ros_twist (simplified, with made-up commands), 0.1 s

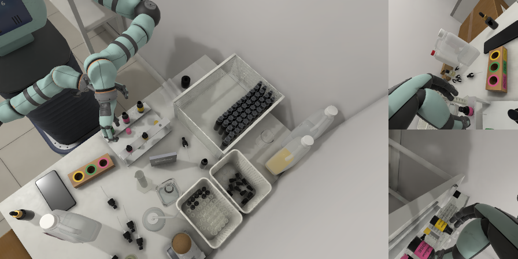R 436 164 75, 95 3 -31, -4 100 0, 54, tips 12 6 104, 20 73 105, 5 73 105. L 566 79 155, 28 8 -96, -71 69 -15, 40, tips 13 -13 104, 20 -66 105, 5 -66 105. Base. Camera 917 9 928, -23 32 -92, 66 74 9

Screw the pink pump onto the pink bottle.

right_twist: {linear: {x: 0.000, y: 0.000, z: 0.000}, angular: {x: 0.00, y: 0.00, z: 0.00}}
right_gripper: {position: 0.054}
right_thumb: {thumb_x: 0.000, thumb_y: 0.000, thumb_z: 0.000}
right_index: {index_x: 0.000, index_y: 0.000, index_z: 0.000}
right_middle: {middle_x: 0.000, middle_y: 0.000, middle_z: 0.000}
left_twist: {linear: {x: 0.066, y: 0.004, z: -0.018}, angular: {x: -0.19, y: 0.37, z: 0.62}}
left_gripper: {position: 0.040}
left_thumb: {thumb_x: 0.000, thumb_y: 0.000, thumb_z: 0.000}
left_index: {index_x: 0.000, index_y: 0.000, index_z: 0.000}
left_middle: {middle_x: 0.000, middle_y: 0.000, middle_z: 0.000}
cmd_vel: {linear: {x: 0.000, y: 0.000}, angular: {z: 0.00}}
